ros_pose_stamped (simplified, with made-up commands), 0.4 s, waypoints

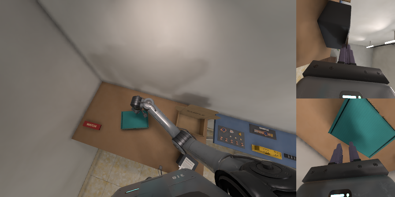R 437 7 150, 0 0 -100, -57 82 0, 24. L -89 -194 75, 12 -99 1, 0 1 100, 0. Base. Camera 214 -14 969, 35 -9 -93, -24 -97 0
right_pose: {position: {x: 0.4372, y: 0.0072, z: 0.1502}, orientation: {x: -0.296, y: 0.955, z: -0.001, w: 0.001}}
right_gripper: {position: 0.0236}
left_pose: {position: {x: -0.0891, y: -0.1938, z: 0.0751}, orientation: {x: 0.703, y: 0.039, z: 0.042, w: 0.709}}
left_gripper: {position: 0.0003}
base: {forward: 0.0000, left: 0.0000, turn_left: 0.000}

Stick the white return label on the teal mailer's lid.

right_pose: {position: {x: 0.4373, y: 0.0071, z: 0.1502}, orientation: {x: -0.296, y: 0.955, z: -0.001, w: 0.001}}
left_pose: {position: {x: -0.0919, y: -0.1898, z: 0.1478}, orientation: {x: 0.763, y: 0.081, z: 0.001, w: 0.641}}
left_gripper: {position: 0.0002}
